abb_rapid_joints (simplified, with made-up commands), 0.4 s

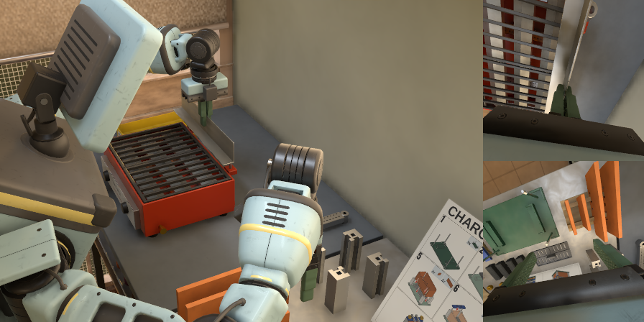R joints 130 57 -71 104 -78 114 -129, 477 -318 242, 0 0 -100, 0 100 0, 110. L joints 136 53 -89 90 99 -103 -46, 544 334 199, 0 0 -100, 100 9 0, 3. Torso joints 344. Base. Camera 107 -1007 943, 32 79 -53, 93 -37 0
T_ROB_R: MoveAbsJ [130.5,56.6,-71.1,103.7,-78.0,114.3,-129.4], v10, fine, tool0;
T_ROB_R: g_MoveTo 110.0;
T_ROB_L: MoveAbsJ [136.1,52.7,-88.6,90.4,99.2,-102.7,-45.9], v10, fine, tool0;
T_ROB_L: g_MoveTo 2.6;
Set_torso [344.3];
Set_base [0.0,0.0,0.0];

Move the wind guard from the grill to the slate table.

T_ROB_R: MoveAbsJ [130.4,56.7,-71.1,103.9,-78.0,114.2,-129.4], v10, fine, tool0;
T_ROB_L: MoveAbsJ [135.3,42.9,-90.3,70.8,96.4,-101.3,-56.8], v200, fine, tool0;
T_ROB_L: g_MoveTo 0.1;
